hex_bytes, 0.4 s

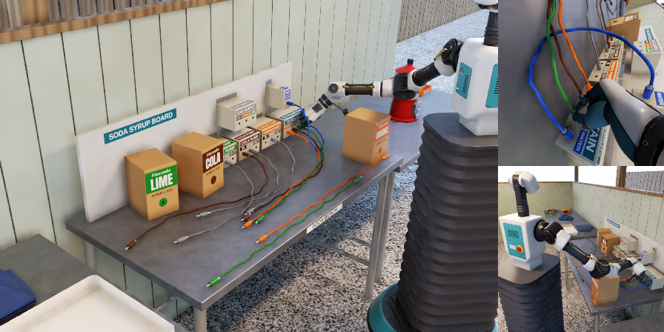R 272 984 2430, -42 79 46, -63 11 -77, 1, tips 16 34 125, 16 55 126, 7 44 72, -10 41 64, -21 40 57. Base. Camera 1053, 0 44 90, 100 -1 0

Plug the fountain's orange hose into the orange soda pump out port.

7D17F26AF80B7FA7F8E168047FA7FE8037FD7FB8008008008018048107F77FE80E800800800
